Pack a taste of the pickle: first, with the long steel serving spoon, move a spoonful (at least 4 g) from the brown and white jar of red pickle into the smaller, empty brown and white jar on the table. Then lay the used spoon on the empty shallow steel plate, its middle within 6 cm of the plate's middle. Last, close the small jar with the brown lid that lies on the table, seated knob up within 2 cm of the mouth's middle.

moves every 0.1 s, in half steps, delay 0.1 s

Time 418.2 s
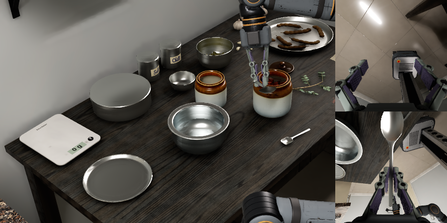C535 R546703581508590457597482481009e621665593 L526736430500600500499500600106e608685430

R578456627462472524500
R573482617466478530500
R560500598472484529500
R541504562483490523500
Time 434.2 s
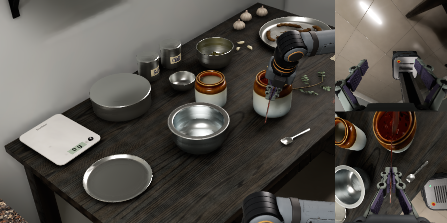C535 R556730596486591538595524478002e645676586 L526736429500600500499500600106e608685430

hold
hold
hold
hold
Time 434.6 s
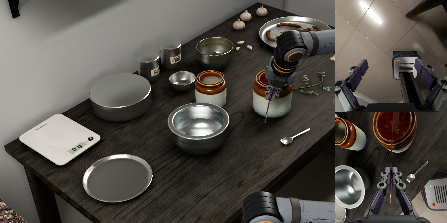C535 R556730596486591538595524478002e645676586 L526736429500600500499500600106e608685430

hold
hold
hold
hold
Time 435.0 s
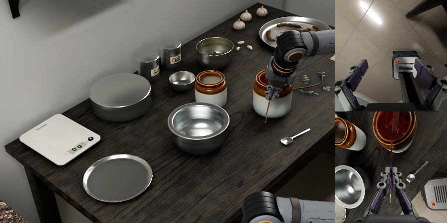C535 R556730596486591538595524478002e645676586 L526736429500600500499500600106e608685430

hold
hold
hold
hold
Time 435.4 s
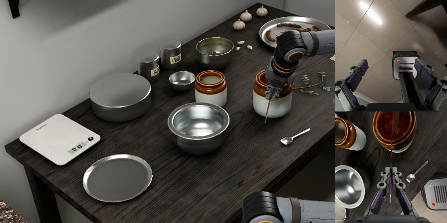C535 R556730596486591538595524478002e645676586 L526736429500600500499500600106e608685430

hold
hold
hold
hold
